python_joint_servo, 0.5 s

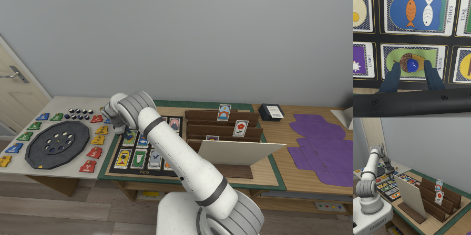R joints -46 64 67 -9 56 -42, 532 450 49, 1 -18 -98, -100 -6 0, 40. Torso joints 594. Base. Head 0 48. Camera 3 150 803, 67 0 -74, 0 -100 0
arm.servo_j([-0.806, 1.117, 1.176, -0.158, 0.980, -0.732])
arm.gripper.move(0.040)
torso.move(0.594)
base.move(0.000, 0.000, 0.000)
head.move(-0.001, 0.838)

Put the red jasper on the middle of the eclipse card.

arm.servo_j([-0.640, 1.055, 1.240, -0.118, 0.968, -0.647])
head.move(0.001, 0.836)
